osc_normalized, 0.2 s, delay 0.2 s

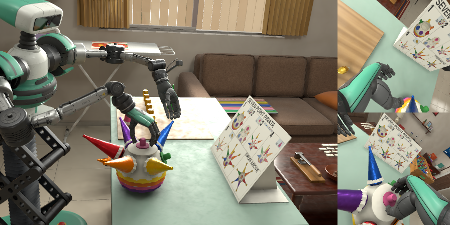R 597 -143 189, 1 0 -100, 94 33 0, 44, tips 15 17 124, 21 76 126, 4 77 125, -13 77 121, -27 78 109. L 628 154 202, 32 -85 -42, -38 -52 76, 67, tips 15 -6 124, 21 -87 125, 4 -88 125, -12 -88 122, -27 -88 110. Base. Camera 977 -1318 801, -22 90 -37, 96 27 7

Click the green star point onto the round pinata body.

[0.003, 0.000, 0.002, 0.006, 0.000, -0.157, 0.08, 0.000, 0.000, 0.000, 0.000, 0.000, 0.000, 0.000, 0.000, 0.000, 0.000, 0.000, 0.000, 0.000, 0.000, 0.000, -0.100, 0.334, 0.011, 0.185, 0.014, 0.118, -0.40, 0.000, 0.000, 0.000, 0.000, 0.000, 0.000, 0.000, 0.000, 0.000, 0.000, 0.000, 0.000, 0.000, 0.000, 0.000, 0.000, 0.000, 0.000]
